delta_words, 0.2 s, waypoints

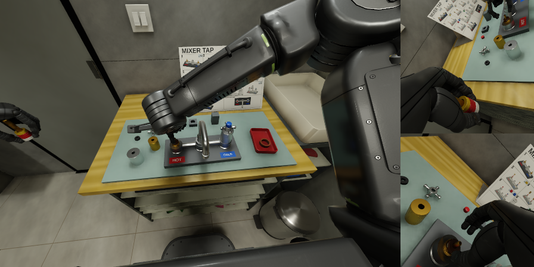R -89 343 298, 0 100 0, -9 0 100, 35, tips 13 16 105, 20 63 105, 6 63 105, -8 33 56, -17 33 50. L -452 265 230, 0 100 0, -62 0 -79, 15, tips 12 -23 104, 20 -51 105, 5 -51 105, -8 -36 47, -18 -35 43. Base. Head -6 48. Camera 446, 0 74 67, 100 0 0

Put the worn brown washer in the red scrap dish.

R right 1 down 1t500500499m500499500r500500500l500500500 L right 1 up 1 tipaway 0 close 15t501487497i499507498m500505498r500500500l500500500
